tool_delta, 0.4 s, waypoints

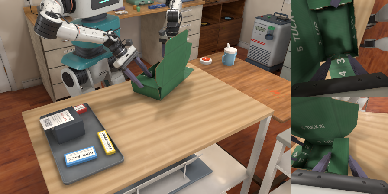R -11 615 1115, 62 78 -12, -53 31 -79, 69. L 133 613 1297, 1 100 -1, -82 1 57, 73. Base. Camera 695, -1 54 84, 100 1 0

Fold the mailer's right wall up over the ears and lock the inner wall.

R477509534472499480466 L499503513499500500501
